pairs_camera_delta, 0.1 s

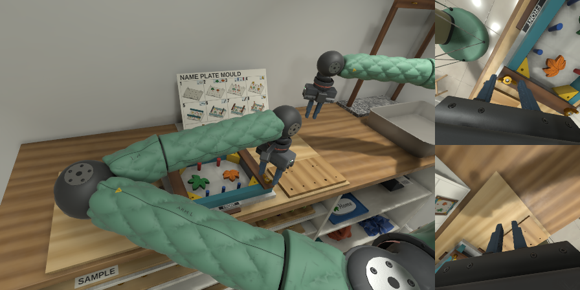R 378 -121 988, -9 79 60, 99 15 -5, 19. L 165 101 792, -9 79 60, -65 -51 57, 46. Camera 647, 9 -79 -60

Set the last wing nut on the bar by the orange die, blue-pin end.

R: position x=+0 y=+0 z=+0 | L: position x=+1 y=+0 z=+0 rotation rx=+0.0 ry=+0.0 rz=+0.1 grip=+7
